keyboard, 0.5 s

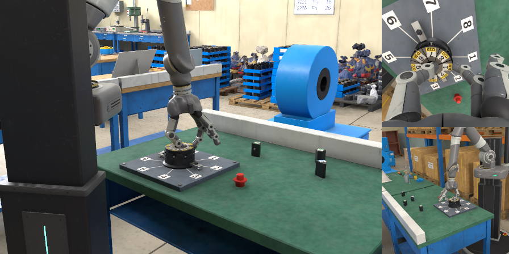R -13 429 1361, 9 99 5, 91 -10 40, 26, tips 0 -26 176, 30 106 172, 0 24 177, -30 94 176. Base. Camera 512, 0 26 96, 100 1 0

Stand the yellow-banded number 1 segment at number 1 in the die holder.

> f3 x15
